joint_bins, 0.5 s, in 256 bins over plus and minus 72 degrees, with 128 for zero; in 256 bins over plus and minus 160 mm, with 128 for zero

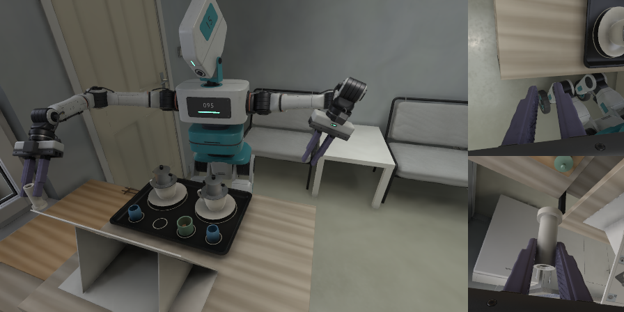R joints 111 62 -108 74 -80 49 -2, 680 -439 979, 70 14 -70, -20 98 0, 27. L joints 121 77 -98 86 -64 108 17, 401 427 1004, 0 -34 -94, 0 -94 34, 24. Torso joints 263. Base. Camera 1139 301 1438, -85 -16 -50, -17 98 -3

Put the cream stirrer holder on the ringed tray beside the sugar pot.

130 129 135 141 147 138 102 2 128 128 128 128 128 128 128 48 128 128 128 128
